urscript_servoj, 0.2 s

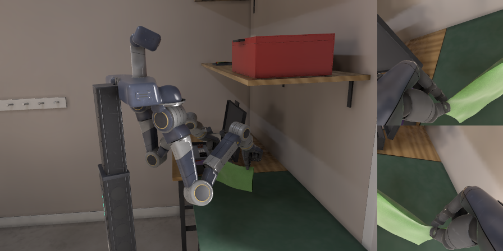R joints 56 27 -57 113 37 -86 -7, 464 -181 200, 3 7 -100, 90 43 5, 0, tips 16 38 125, 20 51 126, 6 45 62, -10 43 56, -22 41 51. L joints -39 15 -11 117 -33 -106 49, 386 12 200, 6 -4 -100, -97 -25 -5, 0, tips 15 -37 126, 17 -51 125, 6 -45 63, -10 -43 56, -22 -42 51. Torso joints 664. Base. Camera -265 -1231 721, 37 89 -25, 92 -39 -4
servoj([0.9815, 0.4724, -0.9927, 1.9791, 0.6499, -1.5062, -0.1263]) # right
rq_move(255) # right
set_thumb([0.016, 0.038, 0.125]) # right
set_index([0.020, 0.051, 0.126]) # right
set_middle([0.006, 0.045, 0.062]) # right
set_ring([-0.010, 0.043, 0.056]) # right
set_little([-0.022, 0.041, 0.051]) # right
servoj([-0.6805, 0.2572, -0.1910, 2.0349, -0.5708, -1.8534, 0.8548]) # left
rq_move(255) # left
set_thumb([0.015, -0.037, 0.126]) # left
set_index([0.017, -0.051, 0.125]) # left
set_middle([0.006, -0.045, 0.063]) # left
set_ring([-0.010, -0.043, 0.056]) # left
set_little([-0.022, -0.042, 0.051]) # left
set_torso([0.664])
set_base([0.000, 0.000, 0.0000])

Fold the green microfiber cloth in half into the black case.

servoj([0.9857, 0.4693, -0.9928, 1.9831, 0.6497, -1.5079, -0.1290]) # right
rq_move(254) # right
set_thumb([0.016, 0.052, 0.120]) # right
set_index([0.020, 0.038, 0.121]) # right
set_ring([-0.010, 0.044, 0.055]) # right
set_little([-0.021, 0.041, 0.051]) # right
servoj([-0.6831, 0.2571, -0.1931, 2.0361, -0.5738, -1.8558, 0.8570]) # left
set_thumb([0.017, -0.054, 0.120]) # left
set_index([0.019, -0.038, 0.121]) # left
set_ring([-0.011, -0.043, 0.056]) # left
set_little([-0.021, -0.042, 0.051]) # left
set_base([0.003, 0.024, 0.1204])
